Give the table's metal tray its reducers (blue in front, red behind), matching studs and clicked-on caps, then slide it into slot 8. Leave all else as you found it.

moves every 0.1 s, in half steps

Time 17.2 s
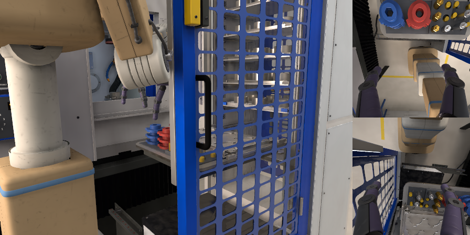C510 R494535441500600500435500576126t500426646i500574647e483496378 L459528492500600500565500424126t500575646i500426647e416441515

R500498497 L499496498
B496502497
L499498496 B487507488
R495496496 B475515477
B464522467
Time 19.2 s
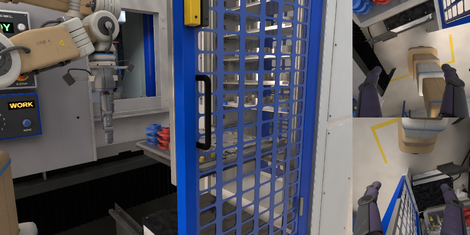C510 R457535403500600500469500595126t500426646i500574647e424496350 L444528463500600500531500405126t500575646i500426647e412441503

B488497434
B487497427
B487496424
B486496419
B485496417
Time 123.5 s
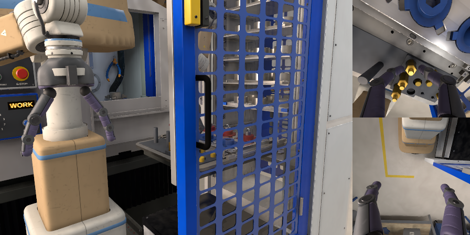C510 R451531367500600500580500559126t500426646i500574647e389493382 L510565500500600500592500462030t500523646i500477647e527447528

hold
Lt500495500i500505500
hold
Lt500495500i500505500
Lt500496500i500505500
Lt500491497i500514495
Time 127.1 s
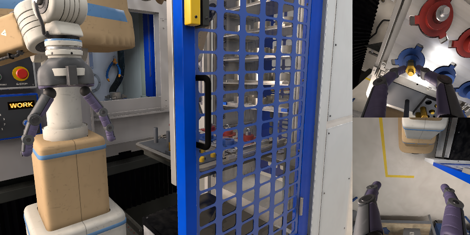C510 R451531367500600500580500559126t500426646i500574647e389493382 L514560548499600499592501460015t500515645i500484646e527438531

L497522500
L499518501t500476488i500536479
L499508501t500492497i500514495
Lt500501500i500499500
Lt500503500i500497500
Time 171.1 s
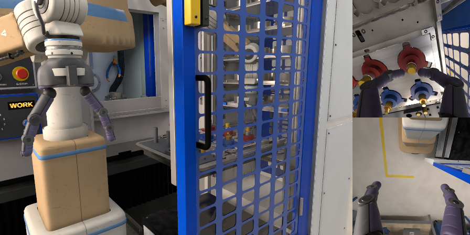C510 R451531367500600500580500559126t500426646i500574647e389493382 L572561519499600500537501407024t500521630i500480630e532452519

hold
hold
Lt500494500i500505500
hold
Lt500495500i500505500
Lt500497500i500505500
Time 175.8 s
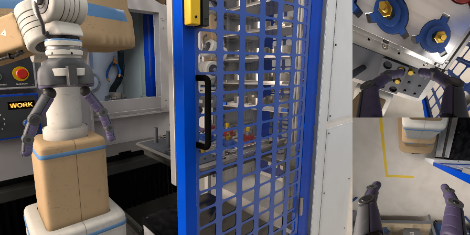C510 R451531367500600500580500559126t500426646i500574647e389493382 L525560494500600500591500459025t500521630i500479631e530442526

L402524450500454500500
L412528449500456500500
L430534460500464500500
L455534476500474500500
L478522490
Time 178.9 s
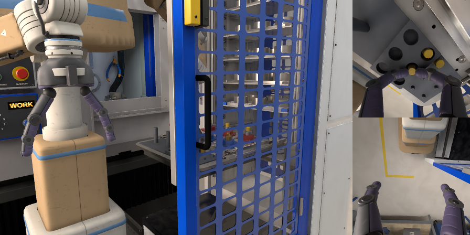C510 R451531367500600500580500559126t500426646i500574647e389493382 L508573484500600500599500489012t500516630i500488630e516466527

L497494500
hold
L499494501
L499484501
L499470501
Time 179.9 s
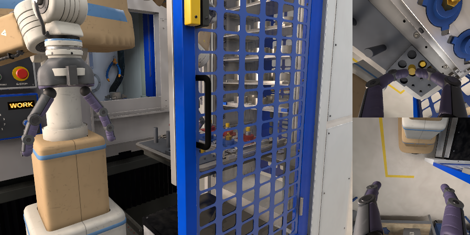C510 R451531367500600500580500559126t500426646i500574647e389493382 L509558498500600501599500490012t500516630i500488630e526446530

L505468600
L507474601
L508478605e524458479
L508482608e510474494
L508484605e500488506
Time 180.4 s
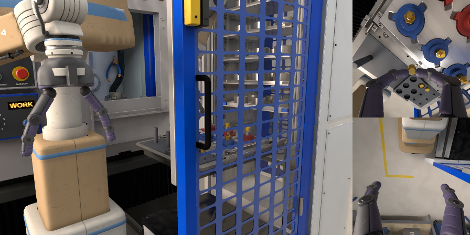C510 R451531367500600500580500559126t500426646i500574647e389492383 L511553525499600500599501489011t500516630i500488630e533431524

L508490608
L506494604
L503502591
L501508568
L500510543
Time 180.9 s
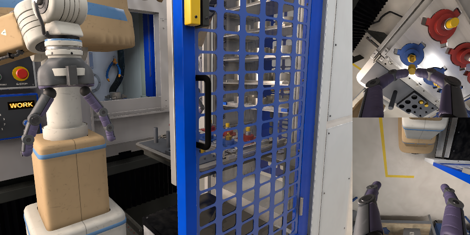C510 R451531367500600500580500559126t500426646i500574647e389492383 L513554547500600500599500489011t500516630i500488630e530433528

L497506518
hold
L497498500
hold
L499502501
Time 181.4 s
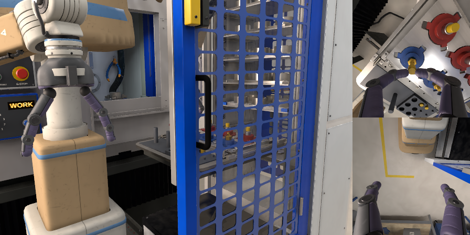C510 R451531367500600500580500559126t500426646i500574647e389492383 L513554548500600500599500489011t500516630i500488630e529434530

L497512500
L497516500
L497516500
L497514500
L497514500
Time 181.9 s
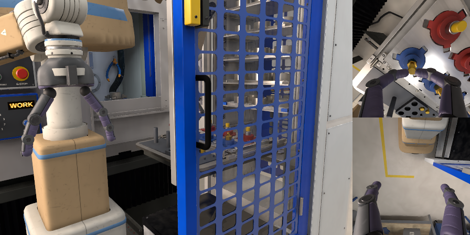C510 R451531367500600500580500559126t500426646i500574647e389492383 L513558548500600500599500490011t500516630i500488631e527437531

L497514500
L497514500
L497512500
hold
L497500500
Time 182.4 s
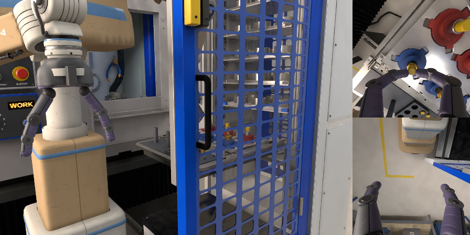C510 R451531367500600500580500559126t500426646i500574647e389492383 L514561548500600500599500489011t500516629i500488630e525439533

L497496500
L497492500
L497492500
L497492500
L497492500
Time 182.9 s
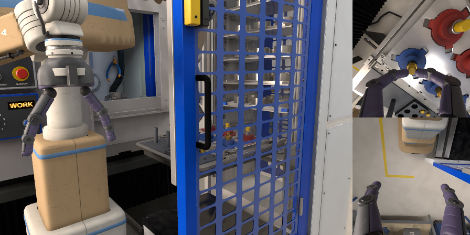C510 R451531367500600500580500559126t500426646i500574647e389492383 L514561548500600500599500489011t500515629i500488630e526438532

L497490500
L497490500
L496490501
hold
hold
hold
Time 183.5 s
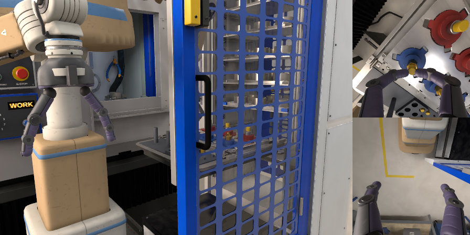C510 R451531367500600500580500559126t500426646i500574647e389492383 L513559548500600500599500489011t500515629i500488631e526437532

L497504500t500495498i500509496
L497508500t500496498i500507497
L497506500t500499499i500502499
Lt500501500i500499500
Lt500503500i500496500
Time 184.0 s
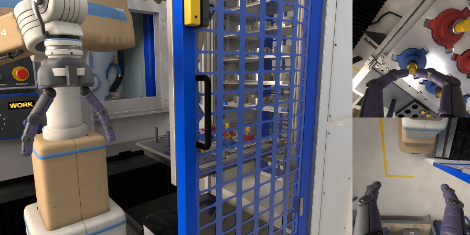C510 R451531367500600500580500559126t500426646i500574647e389492383 L513561548500600500599500489011t500515630i500488631e525438533

Lt500505500i500495500
hold
hold
L500498500t500502500
Lt500502500
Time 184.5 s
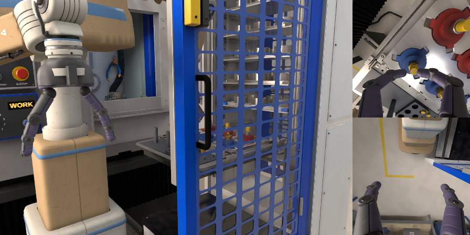C510 R451531367500600500580500559126t500426646i500574647e389492383 L513561548500600500599500489019t500519629i500483631e525439533

hold
L497494500t500505501i500496500
L498480494
L500468482t500505501
L500470452500502500500t500500501
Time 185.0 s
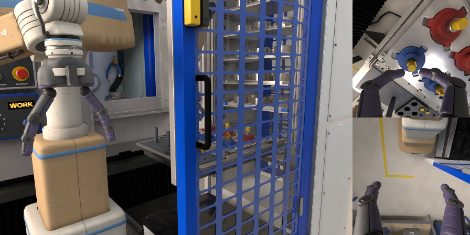C510 R451531367500600500580500559126t500426646i500574647e389492383 L514558547500600500599500489028t500524630i500480631e527436531

L502480421500504500500t500497500
L502492402500504500500
L504500395499504501500
L504506395499504501500
L504510395500506500500
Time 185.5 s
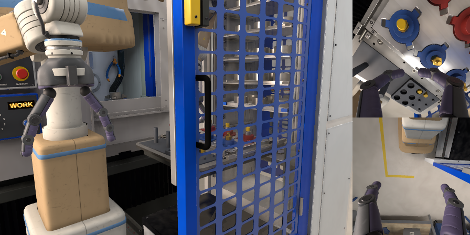C510 R451531367500600500580500559126t500426646i500574647e389492383 L515557523500600500599500486025t500521630i500479631e532433526

L502514397
L503520398500504500500
L503526401500504500500e483562505
L503532407500504500500
L501536432500504500500
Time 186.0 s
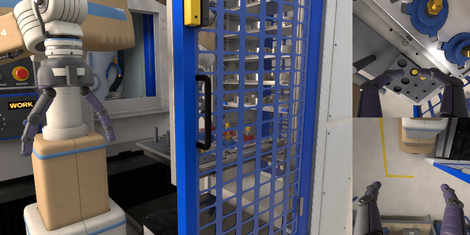C510 R451531367500600500580500559126t500426646i500574647e389492383 L516564497500600500598499482025t500521630i500479631e528446527

L498534462
L498520483500502500500
L498506494
hold
hold
hold
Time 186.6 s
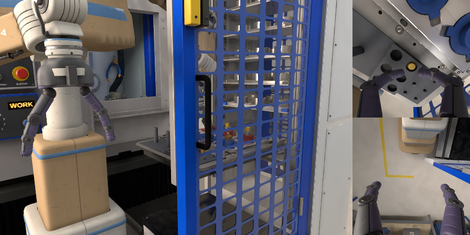C510 R451531367500600500580500559126t500426646i500574647e389492383 L516569492500600500598500481025t500521630i500479631e525454526

hold
L499498501
L500498503
hold
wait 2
L497508500
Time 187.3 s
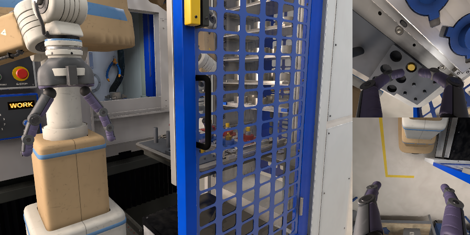C510 R451531367500600500580500559126t500426646i500574647e389492383 L517569492500600500598500481025t500521630i500479631e525454526

L497516500
L497520500
L497516500
L497510500
hold
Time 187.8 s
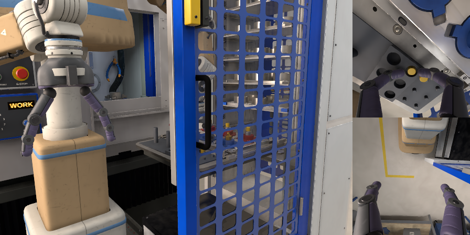C510 R451531367500600500580500559126t500426646i500574647e389492383 L517573492500600500598500481025t500521630i500479631e524458526

hold
Lt500496500i500505500
hold
Lt500496500i500505500
Lt500497500i500505500
Lt500497500i500505500
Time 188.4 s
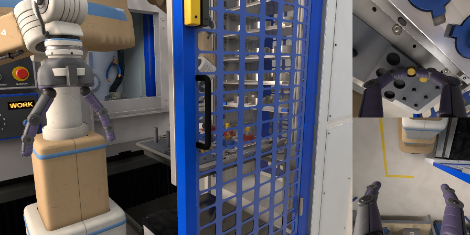C510 R451531367500600500580500559126t500426646i500574647e389492383 L517573492500600500598500481013t500516630i500486631e523458526

Lt500497500i500505500
Lt500501500i500501500
Lt500499499i500503498
Lt500498498i500505497
L497496500
Lt500496498i500506497
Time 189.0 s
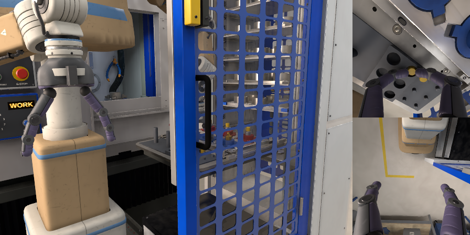C510 R451531367500600500580500559126t500426646i500574647e389492383 L517573492500600500598500481012t500516630i500488630e524458526

L497494500
hold
L497494500
L499490501
L499476501
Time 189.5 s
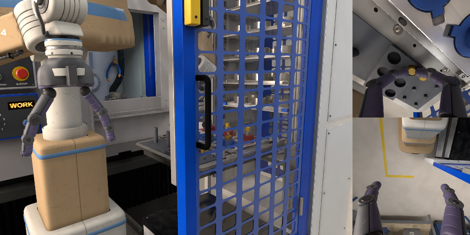C510 R451531367500600500580500559126t500426646i500574647e389492383 L517572492500600500598500481012t500516630i500488630e524457526

L503460503
L519442507
L543434515
L567436524
L585448529
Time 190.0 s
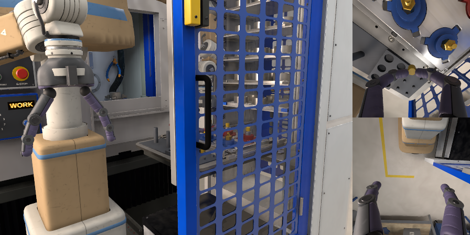C510 R451531367500600500580500559126t500426646i500574647e389492383 L528558496501600500598499481011t500516630i500488630e531442525

L594460531
L594472531
L578486527
L555498520
L525502510
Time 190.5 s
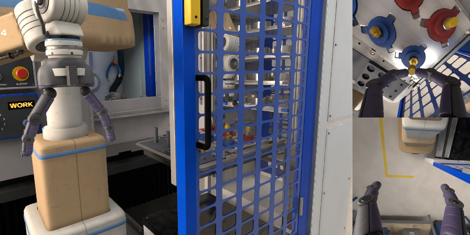C510 R451531367500600500580500559126t500426646i500574647e389492383 L547554502500600500598500481011t500516630i500488630e534434523

hold
hold
hold
hold
L497506500500500497500
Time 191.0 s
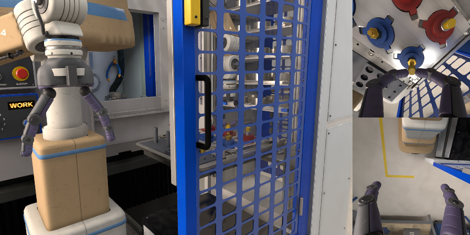C510 R451531367500600500580500559126t500426646i500574647e389492383 L548555502500600500598500481011t500516630i500488630e534434523

L497516503500500494500
L497518503
L496514501
L497512500
L497514500
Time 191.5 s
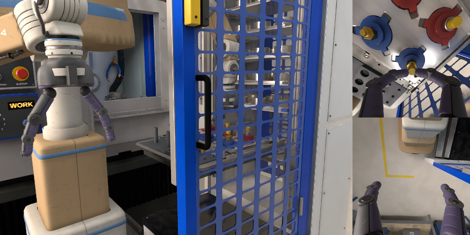C510 R451531367500600500580500559126t500426646i500574647e389492383 L548559502502600500598498481011t500516630i500488630e532439524

L497516500
L497514500
L497508500
L496504501
L496500501
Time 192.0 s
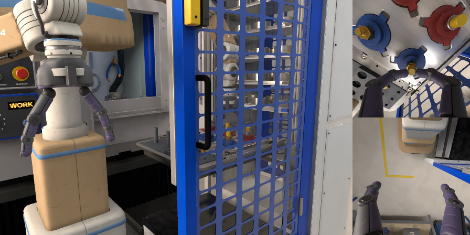C510 R451531367500600500580500559126t500426646i500574647e389492383 L548561502503600500598497481012t500516629i500487629e531442524

L496494501
hold
L497494500
L497492500
L497490500
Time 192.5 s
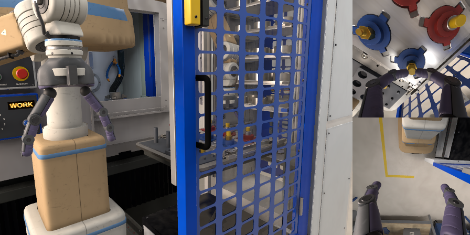C510 R451531367500600500580500559126t500426646i500574647e389492383 L548561502503600500598498481012t500516630i500488630e532441524

L496490501
L496490501
hold
L499492501
hold
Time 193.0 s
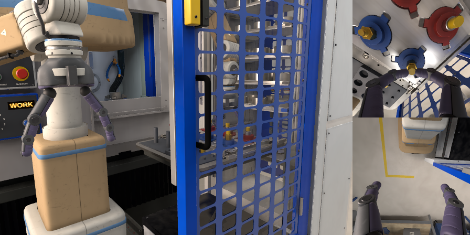C510 R451531367500600500580500559126t500426646i500574647e389492383 L548560502503600500598498481011t500516630i500488631e532440524

hold
hold
hold
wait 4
L497502500t500495497i500508496
L497506500t500496498i500506497
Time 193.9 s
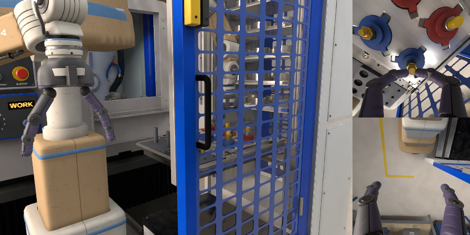C510 R451531367500600500580500559126t500426646i500574647e389492383 L548560502503600500598498481011t500515630i500488630e532440524

L497504500t500499499i500502499
Lt500501500i500499500
Lt500504500i500496500
Lt500505500i500495500
Lt500503500i500495500
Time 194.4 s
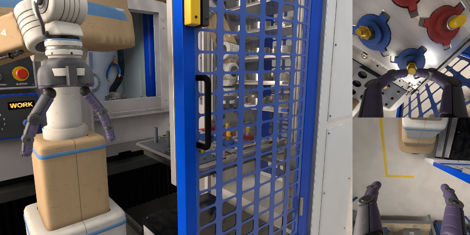C510 R451531367500600500580500559126t500426646i500574647e389492383 L548561502503600500598498481017t500519630i500485630e532441524

L496498501
Lt500499500i500498500
L496494501t500501500i500497500
L493482498
L486470493500504500500
